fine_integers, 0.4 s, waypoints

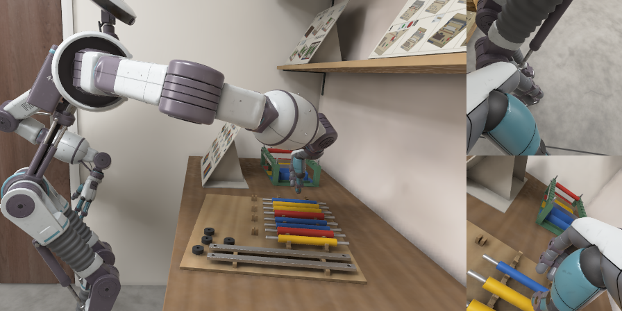R 680 -428 925, 6 11 -99, 44 89 12, 28, tips 21 34 153, 33 82 155, 9 82 155. L -4 355 619, -53 33 -78, -1 92 39, 119, tips 21 14 152, 30 -130 154, 6 -130 154. Base. Camera -14 -1360 1280, 42 88 -23, 91 -42 6
68036,-42762,92506,7141,30156,1834,2770,2148,3397,15332,3336,8219,15496,928,8196,15464,-417,35477,61897,1661,-25423,-5181,11900,2137,1354,15193,2992,-12962,15359,578,-13013,15448,0,0,0

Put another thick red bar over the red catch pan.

64029,-50383,90788,7385,30134,1771,2778,2162,3315,15338,3338,8212,15498,932,8253,15463,-391,35482,61916,1658,-25419,-5190,11900,2135,1350,15194,2993,-12956,15361,578,-13006,15449,-2,-15,0
